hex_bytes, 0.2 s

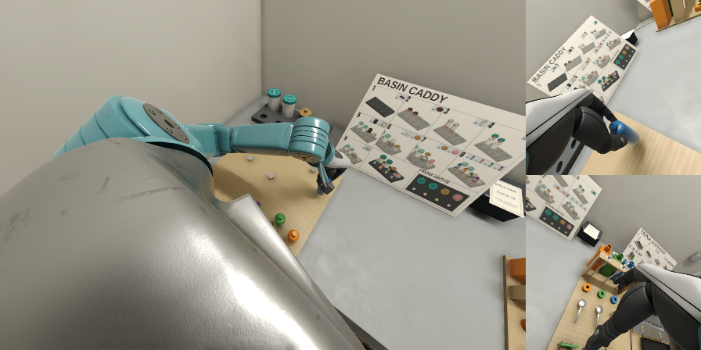R 535 337 -155, 1 100 0, 83 -1 56, 96, tips 15 -12 123, 21 106 124, 4 106 125. L 187 432 277, 0 100 0, -89 0 -45, 13, tips 15 -27 125, 15 -67 126, 6 -44 67. Base. Camera 538, 0 82 57, 100 0 0

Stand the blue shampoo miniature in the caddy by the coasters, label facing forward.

8008008008008008000008008008008008008008008008006287E66F17F67FB6C3FFF8008008008008008008008007F4800800800
